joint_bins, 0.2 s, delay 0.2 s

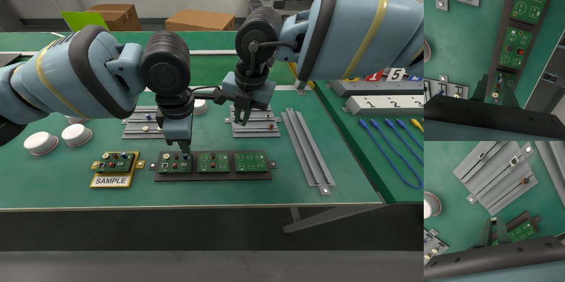R joints 140 23 -102 94 -77 83 93, 536 -82 75, 0 0 -100, -42 -91 0, 11. L joints 123 25 -81 110 90 -98 -4, 461 65 66, 0 -1 -100, -100 -2 0, 28. Torso joints 259. Base. Head 0 54. Camera 231 0 399, 58 0 -81, 0 -100 0

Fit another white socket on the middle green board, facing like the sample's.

126 121 134 139 124 130 69 20 129 140 128 125 128 129 113 65 127 128 128 128 128 128
